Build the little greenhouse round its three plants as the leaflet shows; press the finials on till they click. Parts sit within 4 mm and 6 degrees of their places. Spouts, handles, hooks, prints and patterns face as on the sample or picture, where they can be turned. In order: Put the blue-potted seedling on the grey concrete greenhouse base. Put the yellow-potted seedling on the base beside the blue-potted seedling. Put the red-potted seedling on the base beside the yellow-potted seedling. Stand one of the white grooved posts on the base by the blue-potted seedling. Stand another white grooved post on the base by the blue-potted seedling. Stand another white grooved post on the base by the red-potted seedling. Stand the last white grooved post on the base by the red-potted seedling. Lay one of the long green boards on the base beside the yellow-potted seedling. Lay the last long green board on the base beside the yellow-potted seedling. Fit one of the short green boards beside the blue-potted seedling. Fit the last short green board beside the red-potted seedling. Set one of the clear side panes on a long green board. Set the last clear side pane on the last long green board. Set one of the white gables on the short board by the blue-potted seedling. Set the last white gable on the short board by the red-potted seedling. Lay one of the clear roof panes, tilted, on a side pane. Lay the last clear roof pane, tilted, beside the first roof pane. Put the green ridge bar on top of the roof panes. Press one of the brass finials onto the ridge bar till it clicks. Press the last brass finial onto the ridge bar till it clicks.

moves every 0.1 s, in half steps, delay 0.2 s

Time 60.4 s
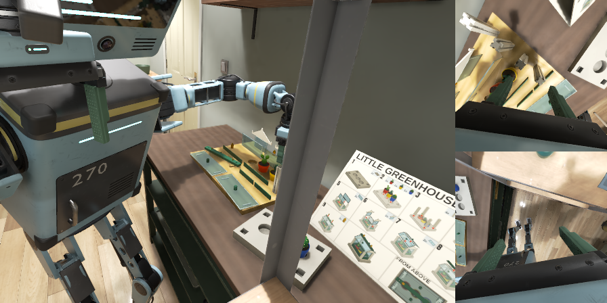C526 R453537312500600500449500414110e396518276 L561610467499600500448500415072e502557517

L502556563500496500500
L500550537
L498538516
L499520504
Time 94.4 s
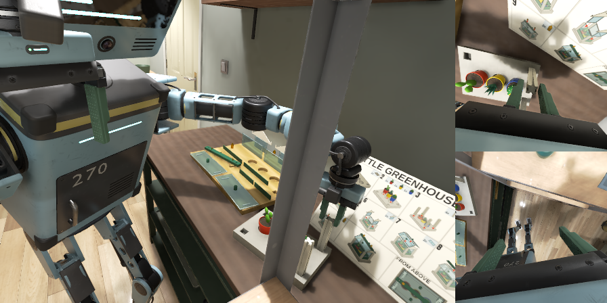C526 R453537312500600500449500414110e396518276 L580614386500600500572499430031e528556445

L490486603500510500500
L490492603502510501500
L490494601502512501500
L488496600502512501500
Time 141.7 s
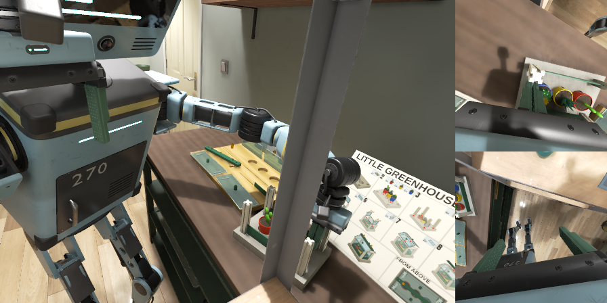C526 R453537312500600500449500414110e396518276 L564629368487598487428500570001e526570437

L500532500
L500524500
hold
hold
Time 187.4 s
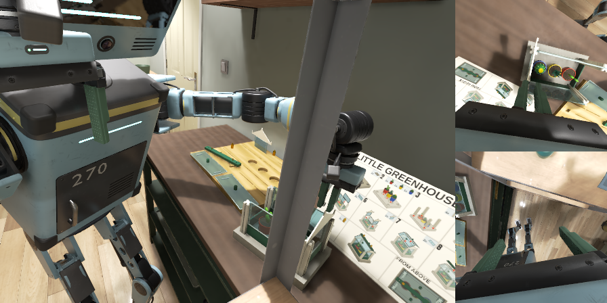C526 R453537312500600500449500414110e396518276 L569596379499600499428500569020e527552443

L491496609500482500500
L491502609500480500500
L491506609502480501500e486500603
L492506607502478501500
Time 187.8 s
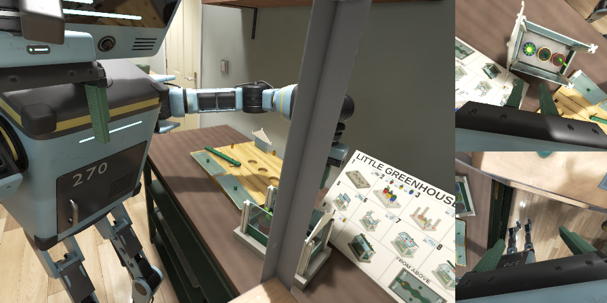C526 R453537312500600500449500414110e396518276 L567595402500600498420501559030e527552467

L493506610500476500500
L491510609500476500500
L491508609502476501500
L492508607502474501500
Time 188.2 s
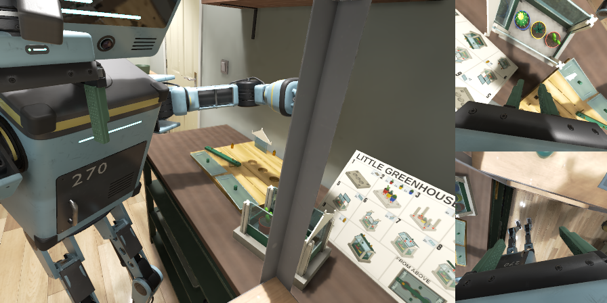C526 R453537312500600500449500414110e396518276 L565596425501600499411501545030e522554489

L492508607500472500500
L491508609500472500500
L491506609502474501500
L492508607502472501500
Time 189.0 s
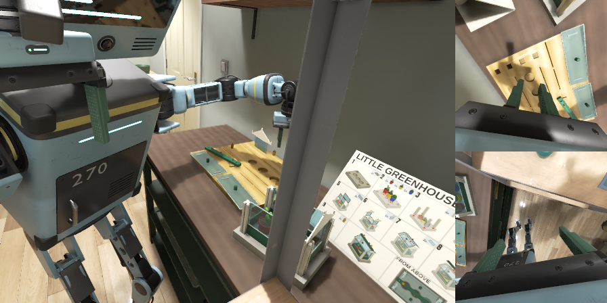C526 R453537312500600500449500414110e396518276 L561600472501600499400501505030e500558518

L494508609502474501500
L492508607502474501500
L491508609500474500500
L492508607500476500500e463508525
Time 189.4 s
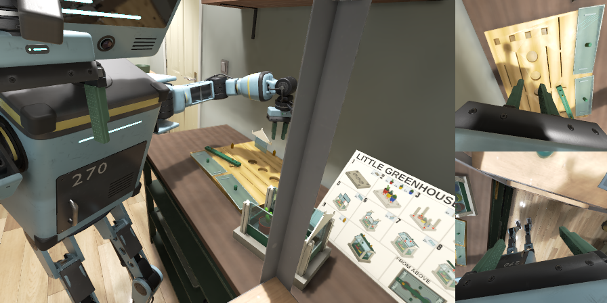C526 R453537312500600500449500414110e396518276 L559601496500600500401500485030e489559527

L492508607500476500500e468512521
L491508606500476500500
L492508607500478500500
L492510607502480501500
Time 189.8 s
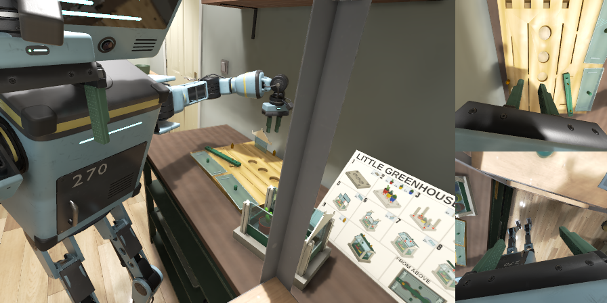C526 R453536312500600500449500414110e396518276 L557603519500600499406500467030e482560531

L492510607503480500500
L493514603503482500500
L492516597500486500500
L495518580500492500500
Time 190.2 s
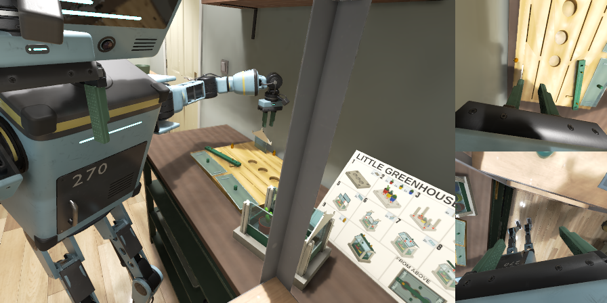C526 R453537312500600500449500414110e396518276 L555605543500600500412500453030e479560532

L496518554
L500514527
hold
hold
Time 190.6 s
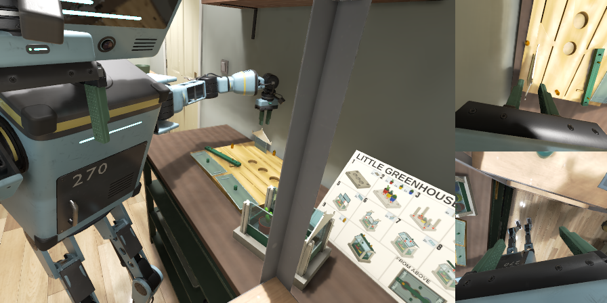C526 R453537312500600500449500414110e396518276 L554609555500600500413500450030e481560531

L500500500
hold
L500510500
L498526499
L498542499e497510505
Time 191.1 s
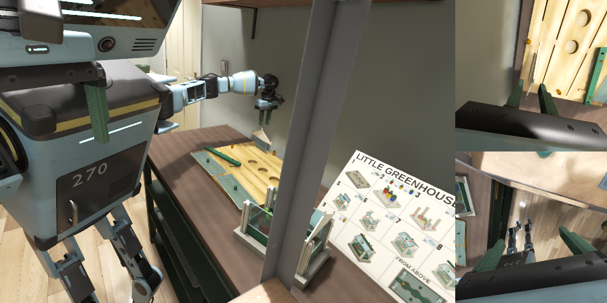C526 R453537312500600500449500414110e396518276 L554609556500600500413500450030e481560531

L500548500
L500544500
L500536500
L500520500
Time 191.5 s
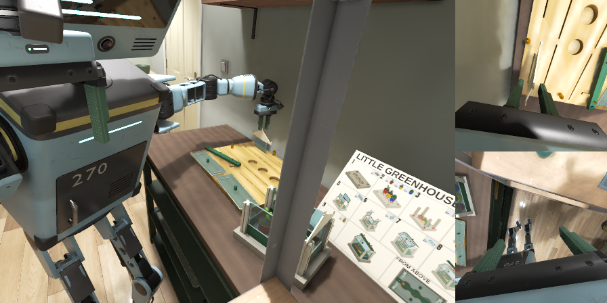C526 R453537312500600500449500414110e396518276 L553618556500600500413500450030e480561532

L500508500
hold
hold
L500500500500500500470
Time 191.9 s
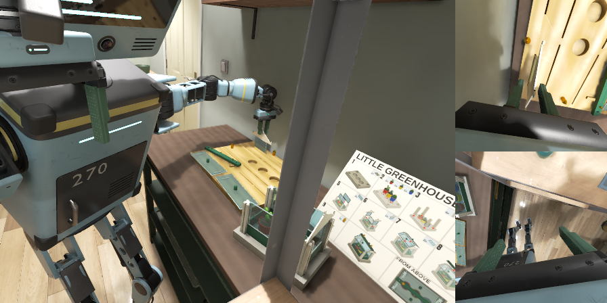C526 R453537312500600500449500414110e396518276 L553622556500600500413500450030e480561531

hold
hold
hold
hold
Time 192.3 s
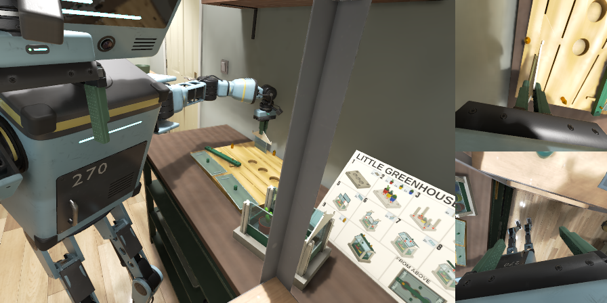C526 R453537312500600500449500414110e396518276 L553622556500600500413500450002e480561531

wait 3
L500482500
L500464497
L497452480
L495448459500504500500
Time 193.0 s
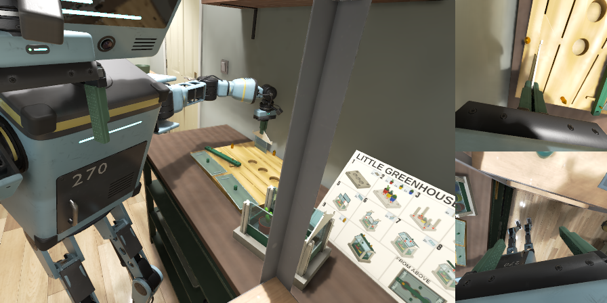C526 R453537312500600500449500414110e396518276 L553619556500600500413500450002e480561532

L490452431500512500500
L486458406500518500500e477508511
L484466395500522500500
L485470394499524502500
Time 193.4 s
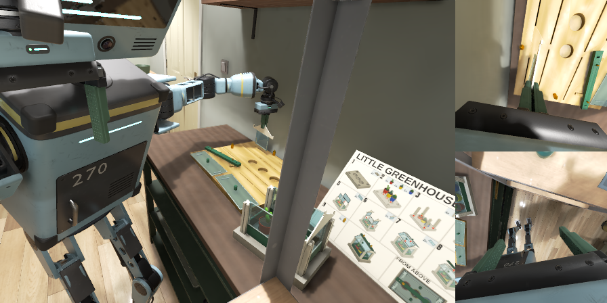C526 R453537312500600500449500414110e396518276 L552609544500600501410501455002e475561534

L483472392499528502500
L485474391499530502500
L485476391500530500500
L484476388497532500500
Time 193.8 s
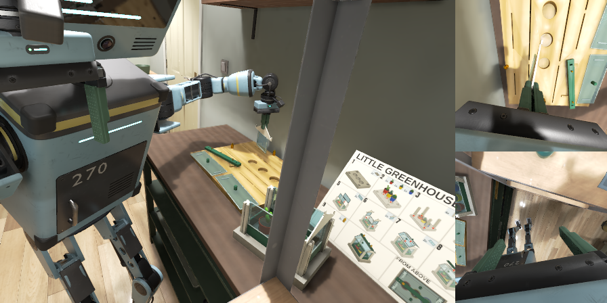C526 R453537312500600500449500414110e396518276 L549602521500600501404501473002e474561534

L485476391497534500500e531502488
L485478391499534502500
L485476391500534500500
L483476390500534500500
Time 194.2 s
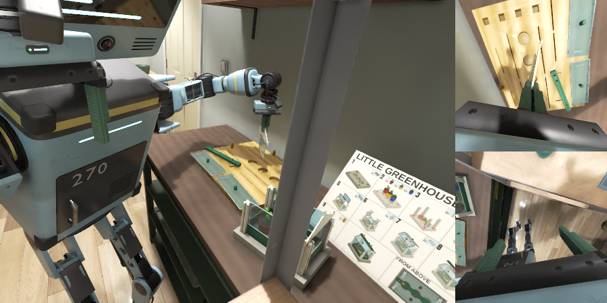C526 R453537312500600500449500414110e396518276 L546597498500600500400500497002e480560531

L483476392500534500500
L485476391499534502500
L486476392499534502500
L486478392500534500500
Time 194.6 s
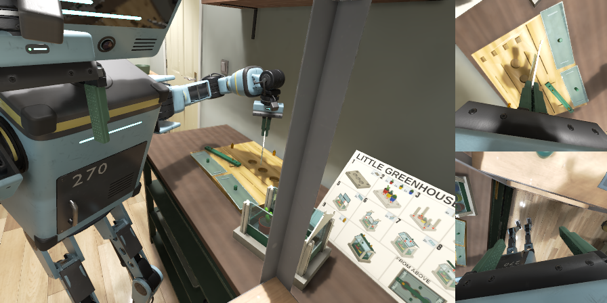C526 R453537312500600500449500414110e396518276 L542592474501600500403501523002e492558525

L483476392500532500500e564482445
L483476392500530500500e562476441
L485476391497530500500
L486478392499528502500
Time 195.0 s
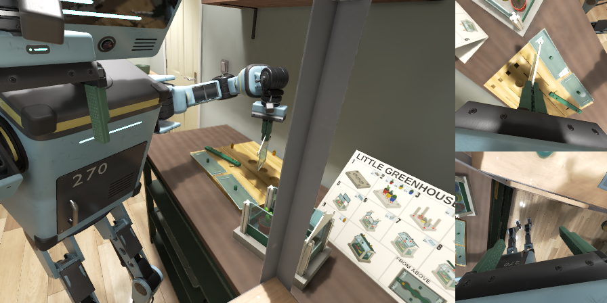C526 R453537312500600500449500414110e396518276 L539587450500600500411500546002e506554513

L485478391500526500500
L483482392500524500500
L485486401498520499500
L487490415498514499500
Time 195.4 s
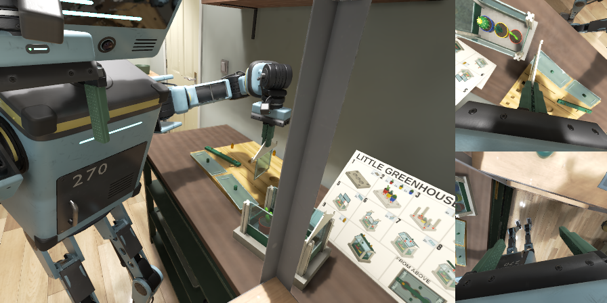C526 R453537312500600500449500414110e396518276 L536583427500600500422500563002e518550495

L493500438500508500500e519486445
L496506460
L498504482
hold
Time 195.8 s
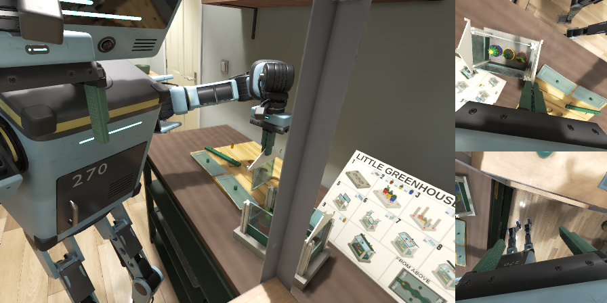C526 R453537312500600500449500414110e396518276 L534581410500600500429500570002e523547482

L500500500
hold
hold
L497506498502500497500
L493512495505500493500
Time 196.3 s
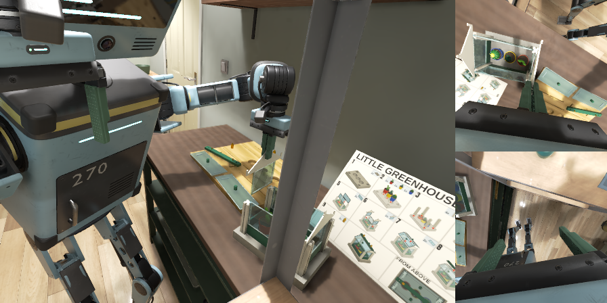C526 R453537312500600500449500414110e396518276 L534582409500600500429500570002e523548482

L495514494506500495500
L496514495
L500516497501500498500
L500518500
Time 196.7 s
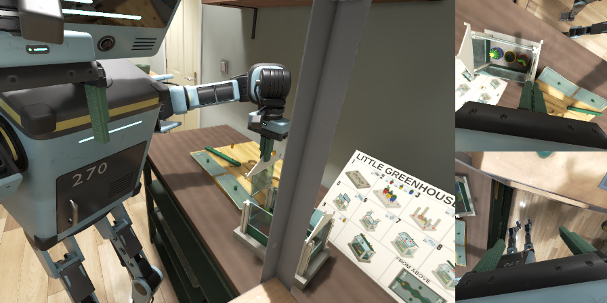C526 R453537312500600500449500414110e396518276 L533584408503600503429500570002e524548480

L498512499
L497506498
L497506498
L500508500499500502500
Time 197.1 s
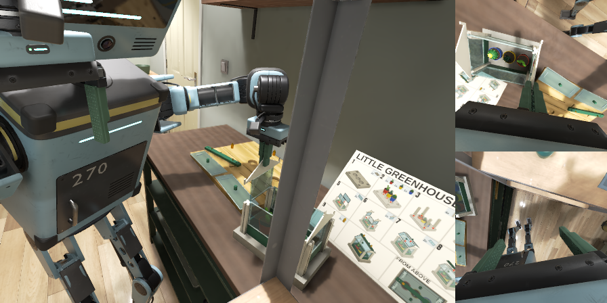C526 R453537312500600500449500414110e396518276 L533587407504600503429500570002e524549480

L505514506494500505500
L509518509491500509500
L507514507
hold
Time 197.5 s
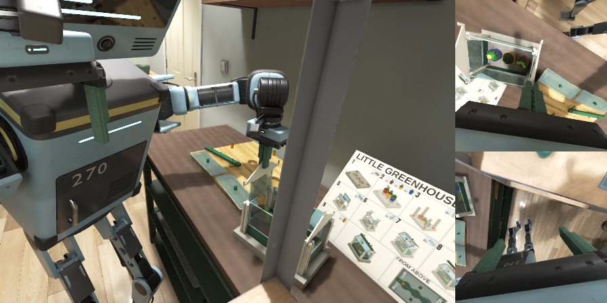C526 R453537312500600500449500414110e396518276 L533590408501600501429500570002e524551483

hold
hold
L500516500
L500534500
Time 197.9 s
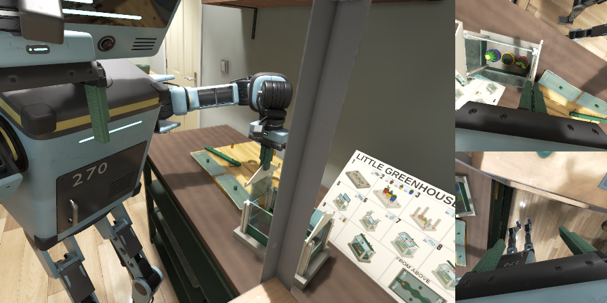C526 R453537312500600500449500414110e396518276 L534591408499600499429500570002e524552483

L500548500
L500552500
L500548500
L500538500
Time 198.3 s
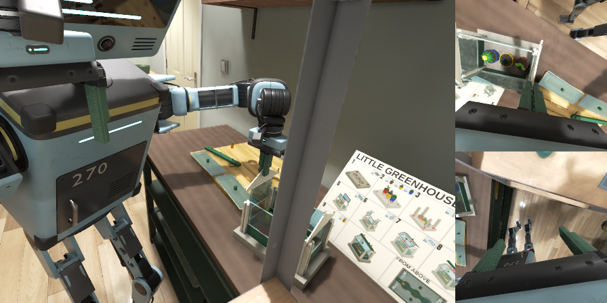C526 R453537312500600500449500414110e396518276 L534599408499600499429500570002e524556484

L500528500
L500520500499500502500
L500510500
hold
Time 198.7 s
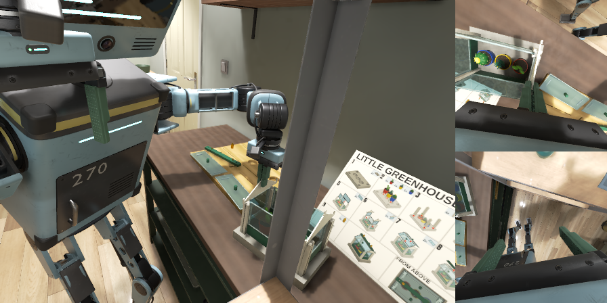C526 R453537312500600500449500414110e396518276 L534607408499600499429500570002e523559485

hold
L500500500
hold
hold
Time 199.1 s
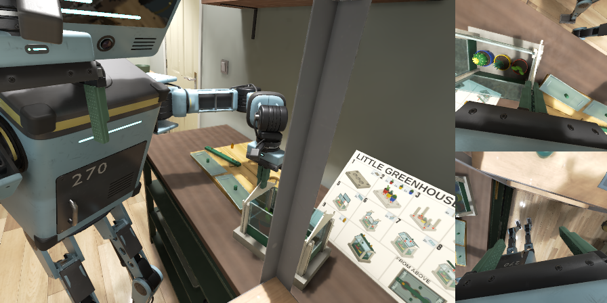C526 R453537312500600500449500414110e396518276 L534607408499600499429500570002e523559485

hold
L500500500500500500511
hold
hold
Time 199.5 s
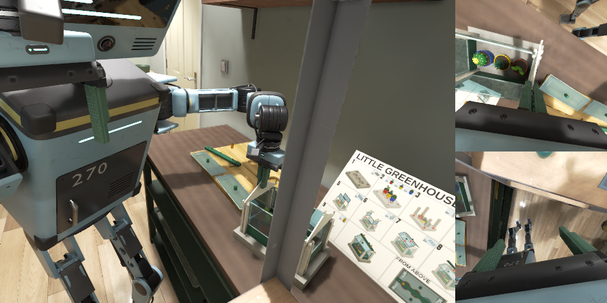C526 R453537312500600500449500414110e396518276 L534607408499600499429500570002e523559485

hold
L500494500
L500480500
L499458502
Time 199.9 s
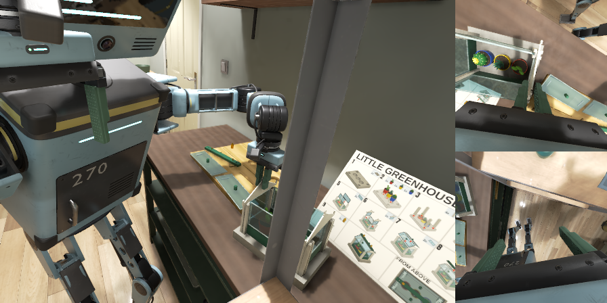C526 R453537312500600500449500414110e396518276 L534607408499600499429500570013e523559485

L496438509499502502500
L490442527498506503521
L480478559495510504500
L471518582493514507500
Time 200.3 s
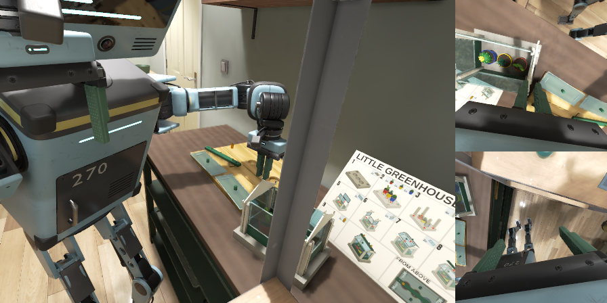C526 R453537312500600500449500414110e396518276 L533596411498600498430500571014e523555487

L469548588492516511500
L470562584494518513500
L470568580494520513500
L471568578492520511500
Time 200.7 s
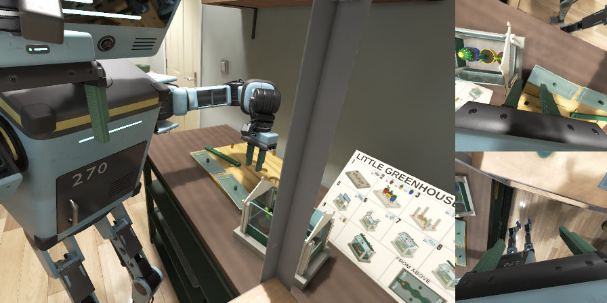C526 R453537312500600500449500414110e396518276 L526604429491599493439500579034e512559506

L473568576492520511500
L474570575494518513500
L476570569496516512500
L479562557497512508500
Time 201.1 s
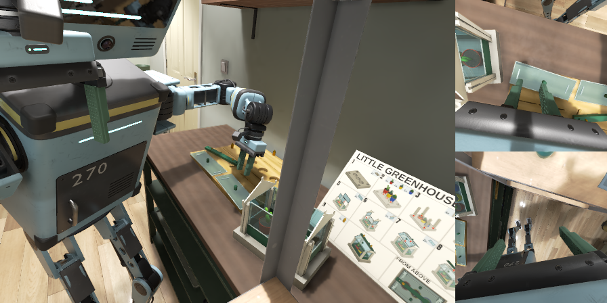C526 R453537312500600500449500414110e396518276 L520619446481598489451500587034e498561521

L486548537498506503500
L492532521
L499514509
hold
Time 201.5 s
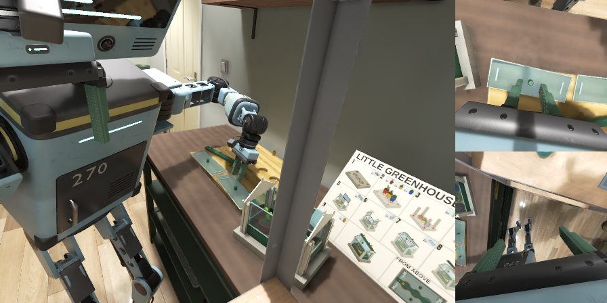C526 R453537312500600500449500414110e396518276 L516629455477597489456500590034e491561526

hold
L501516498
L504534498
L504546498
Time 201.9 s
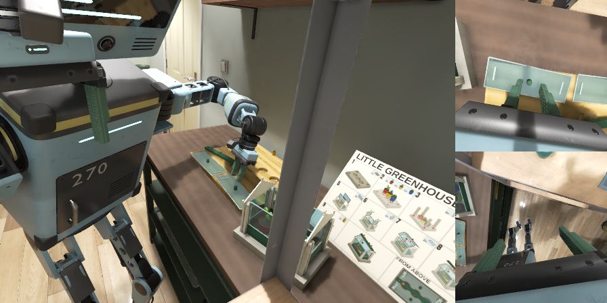C526 R453537312500600500449500414110e396518276 L517631455477597489456500590034e491561526

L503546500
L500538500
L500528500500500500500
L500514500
